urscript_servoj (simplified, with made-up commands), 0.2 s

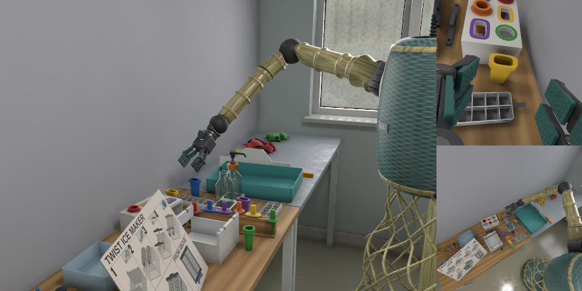R joints 118 61 24 94 20 -13 72, 820 -466 973, 62 47 -63, 61 -79 1, 73. Torso joints 786. Camera 908 1300 1545, -12 -96 -27, -99 12 -1
servoj([2.0582, 1.0598, 0.4115, 1.6465, 0.3535, -0.2258, 1.2605])
rq_move(88)
set_torso([0.786])

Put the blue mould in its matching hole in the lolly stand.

servoj([2.0316, 1.0814, 0.3797, 1.5616, 0.2663, -0.4077, 1.2379])
